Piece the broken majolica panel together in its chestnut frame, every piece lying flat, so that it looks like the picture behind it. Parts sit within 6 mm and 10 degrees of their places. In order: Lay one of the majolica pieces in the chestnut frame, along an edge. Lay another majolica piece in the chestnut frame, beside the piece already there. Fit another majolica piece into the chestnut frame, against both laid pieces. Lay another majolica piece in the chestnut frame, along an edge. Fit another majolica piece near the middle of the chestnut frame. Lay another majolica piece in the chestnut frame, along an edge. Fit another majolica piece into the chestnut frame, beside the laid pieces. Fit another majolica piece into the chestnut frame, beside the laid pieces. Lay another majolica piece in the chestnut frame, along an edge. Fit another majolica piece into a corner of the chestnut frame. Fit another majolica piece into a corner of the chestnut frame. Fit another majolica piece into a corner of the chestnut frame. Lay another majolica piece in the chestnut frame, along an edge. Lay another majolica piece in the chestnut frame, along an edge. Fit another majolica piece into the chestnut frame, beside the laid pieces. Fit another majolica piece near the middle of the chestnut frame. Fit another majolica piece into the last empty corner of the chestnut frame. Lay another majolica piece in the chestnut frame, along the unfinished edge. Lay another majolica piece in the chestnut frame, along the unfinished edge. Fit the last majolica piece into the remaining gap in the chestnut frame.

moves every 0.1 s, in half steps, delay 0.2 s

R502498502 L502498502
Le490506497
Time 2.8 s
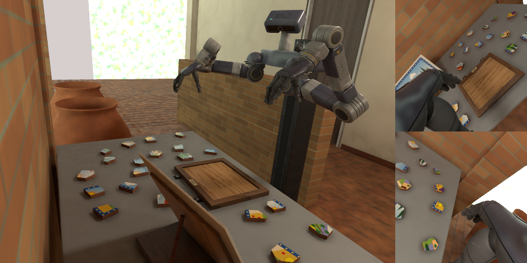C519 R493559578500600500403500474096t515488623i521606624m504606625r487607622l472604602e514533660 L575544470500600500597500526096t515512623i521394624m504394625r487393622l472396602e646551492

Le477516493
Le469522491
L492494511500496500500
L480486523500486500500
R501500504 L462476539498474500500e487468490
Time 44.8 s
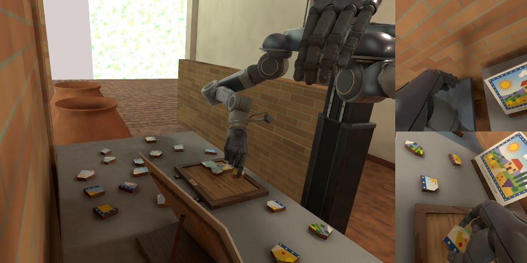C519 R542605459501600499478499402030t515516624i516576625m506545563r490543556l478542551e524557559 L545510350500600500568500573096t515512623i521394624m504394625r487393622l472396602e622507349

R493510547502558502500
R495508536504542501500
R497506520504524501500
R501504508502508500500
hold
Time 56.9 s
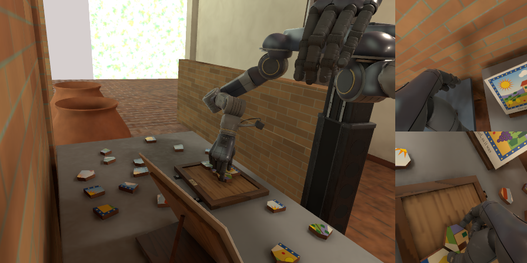C519 R532611463510597521457523413032t515515624i515579625m507544573r490539564l479539559e525565553 L546510350500600500568500573096t515512623i521394624m504394625r487393622l472396602e622507349

R502498502
hold
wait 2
R500494500t500492500i500508500m500500501r500500501
R500486498500498500500t500489500i500511500
R506472489498494500500
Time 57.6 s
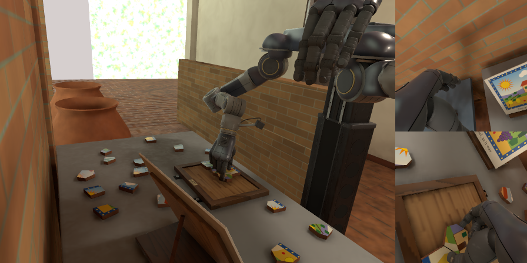C519 R532611464510597521457523413032t515515624i515579625m507544573r490540565l479539559e526565554 L545510350500600500568500573096t515512623i521394624m504394625r487393622l472396602e622507349

R510464473498490500500t500495500
R519468436496478501500
R531478399493466503500e456492399
R537482382492458503500e458486385
R540486379490456503500e470482385
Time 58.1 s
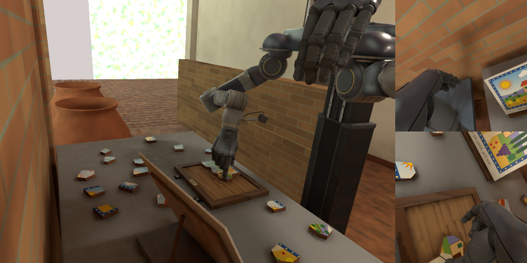C519 R535603453507598519469520407048t515504625i515589625m507544574r490540566l479539559e518563538 L545510350500600500568500573096t515512623i521394624m504394625r487393622l472396602e622507349

R540492379488456500500e484482389
R538498378488456500500e494482392
R538504378488456500500e505484394
R538510378488456498500e517484395
R536516378488458498500e527484397
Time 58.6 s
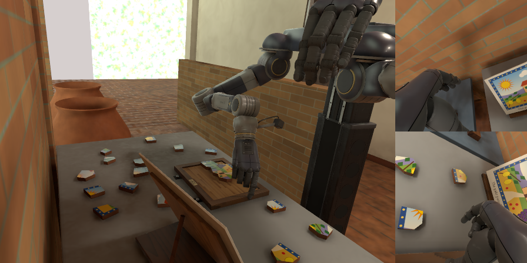C519 R544601422499599513505513401048t515504625i515589625m507544574r490540566l479539559e513558513 L545510350500600500568500573096t515512623i521394624m504394625r487393622l472396602e622507349

R534520380488458496500e539486397
R533520384488458496500e551488398
R530520393488462496500e561488404
R522516420490472497500
R512510447494482499500
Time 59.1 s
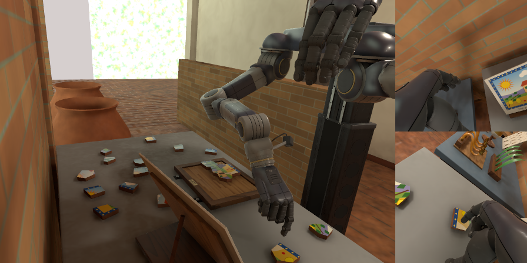C519 R555606385499600504548504412048t515504625i515590625m507544574r490540566l479539559e526553478 L545510350500600500568500573096t515512623i521394624m504394625r487393622l472396602e622507349

R503504476496490499500
R501502496
hold
hold
hold
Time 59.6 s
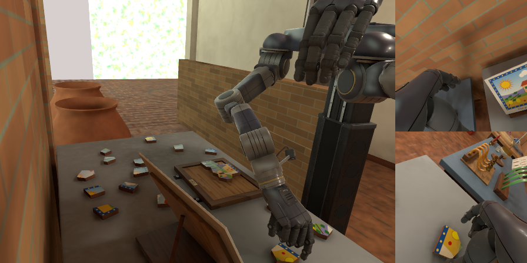C519 R558609375501600500559500419048t515504625i515590625m507544574r490540566l479539559e532552471 L545510350500600500568500573096t515512623i521394624m504394625r487393622l472396602e622507349

R502498502
hold
R501496504
hold
hold
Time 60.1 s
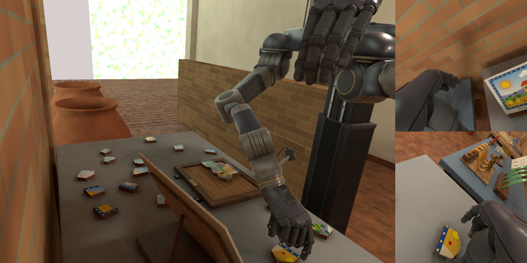C519 R558608375500600500558500419048t515504625i515590625m507544574r490540566l479539559e532552471 L545510350500600500568500573096t515512623i521394624m504394625r487393622l472396602e622507349

hold
R500510502t500503500i500496500
R499520504t500504500i500495500
R501522504i500495500
R502518502t500504500i500495500
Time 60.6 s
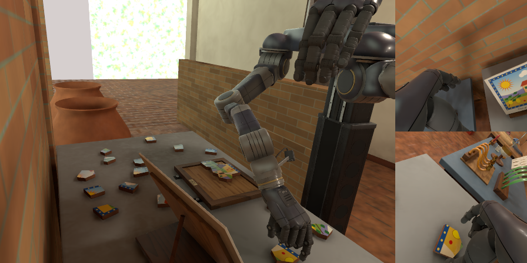C519 R558611375500600500559500419044t515506625i515587625m507544574r490540566l479539559e532553471 L545510350500600500568500573096t515512623i521394624m504394625r487393622l472396602e622507349

R502516502t500504500i500495500
R502514502i500495500
R502510502t500503500i500495500
R502508502t500503500i500495500
Rt500503500i500495500
